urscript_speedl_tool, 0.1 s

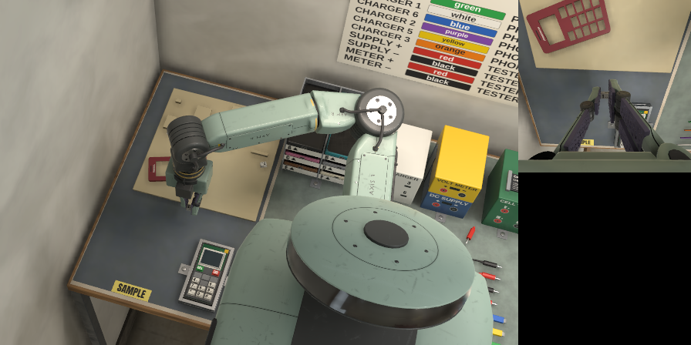R -67 1453 785, 0 100 1, 97 1 -23, 13. Base. Camera 1525, 5 86 51, 100 -5 0

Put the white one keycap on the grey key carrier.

speedl(in_tool([-0.228, 0.094, 0.005, -0.01, 0.01, 0.11]), a=5)
rq_move(235)
set_base([0.000, 0.000, 0.00])
